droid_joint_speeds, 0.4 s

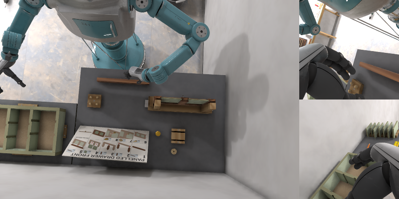R joints 38 39 -3 141 16 -115 113, 486 -339 1165, 78 29 -55, 26 -96 -13, 96, tips 15 -12 123, 21 106 124, 4 106 125. L joints 54 66 -49 118 111 -71 -82, 383 207 1001, 27 -20 -94, 47 88 -5, 39, tips 15 -20 125, 24 -74 125, 6 -74 125. Torso joints 330. Base. Camera 637 298 2244, -12 0 -99, -5 100 0

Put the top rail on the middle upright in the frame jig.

[0.00, 0.00, 0.00, 0.00, 0.00, 0.00, 0.00, 0.00, 0.000, 0.000, 0.000, 0.000, 0.000, 0.000, 0.000, 0.000, 0.000, -0.03, -0.50, -0.17, -0.33, -0.03, -0.47, -0.90, 0.59, 0.000, 0.000, 0.000, 0.000, 0.000, 0.000, 0.000, 0.000, 0.000, 0.000, 0.000, 0.000, 0.000]
